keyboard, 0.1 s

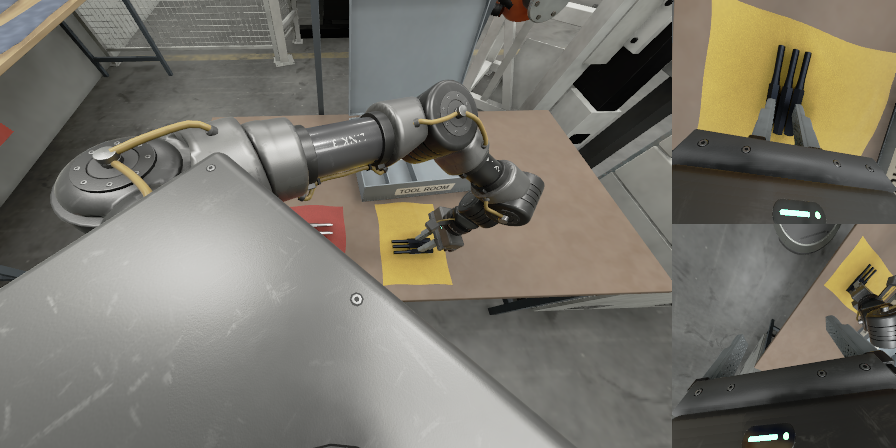R 445 245 17, 0 100 0, -74 0 67, 110. L 257 635 275, -35 94 -1, -4 0 100, 25. Base. Head 42 62. Camera 1487, 0 88 47, 100 0 0

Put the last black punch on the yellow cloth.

-
